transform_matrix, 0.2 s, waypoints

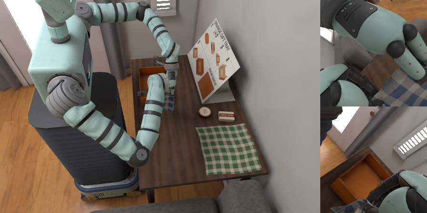R 348 -22 192, 0 0 -100, 1 100 0, 1, tips 14 34 103, 18 48 104, 3 48 104. L 424 -22 192, 0 0 -100, 1 100 0, 0, tips 14 -34 103, 17 -47 105, 5 -46 103. Base. Camera 297 -761 1063, 6 60 -79, 99 -12 -1
right matrix: -1.000 0.006 0.000 0.348 0.006 1.000 -0.004 -0.022 0.000 -0.004 -1.000 0.192; gripper: 0.001; thumb: 0.014 0.034 0.103; index: 0.018 0.048 0.104; middle: 0.003 0.048 0.104
left matrix: -1.000 0.010 0.000 0.424 0.010 1.000 0.003 -0.022 0.000 0.003 -1.000 0.192; gripper: 0.000; thumb: 0.014 -0.034 0.103; index: 0.017 -0.047 0.105; middle: 0.005 -0.046 0.103
base: 0.000 0.000 0.000

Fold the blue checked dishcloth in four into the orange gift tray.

right matrix: -1.000 0.011 -0.001 0.346 0.011 1.000 -0.002 0.000 0.001 -0.002 -1.000 0.197; gripper: 0.000; thumb: 0.017 0.060 0.089; index: 0.016 0.030 0.096; middle: 0.004 0.040 0.100
left matrix: -1.000 0.011 -0.003 0.423 0.011 1.000 0.006 0.000 0.004 0.006 -1.000 0.197; thumb: 0.017 -0.061 0.089; index: 0.016 -0.028 0.096; middle: 0.004 -0.038 0.100
